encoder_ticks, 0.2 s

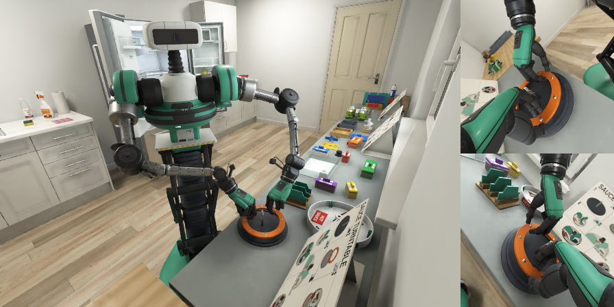R joints 49 5 -94 83 27 -48 39, 340 186 48, -1 -1 -100, 59 81 -2, 17, tips 15 30 124, 24 61 125, 6 62 125, -10 43 56, -22 42 51. L joints 28 76 -65 98 110 -35 -70, 353 314 52, -1 3 -100, -42 91 3, 17, tips 15 -30 124, 25 -62 125, 7 -62 125, -10 -43 56, -22 -42 50. Torso joints 398. Base. Camera 1007 -52 674, -87 24 -43, 28 96 -4
2608,2108,982,2987,2359,1498,2493,17,15,30,124,24,61,125,6,62,125,-10,43,56,-22,42,51,2368,2908,1305,3157,3299,1654,1251,17,15,-30,124,25,-62,125,7,-62,125,-10,-43,56,-22,-42,50,398,0,0,2048

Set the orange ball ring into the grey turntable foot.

2606,2107,980,2987,2351,1494,2496,2,17,48,118,22,51,122,6,53,122,-10,42,56,-21,41,52,2360,2907,1307,3154,3313,1661,1233,3,17,-48,118,22,-51,121,6,-51,121,-10,-43,56,-21,-42,50,398,0,0,2048
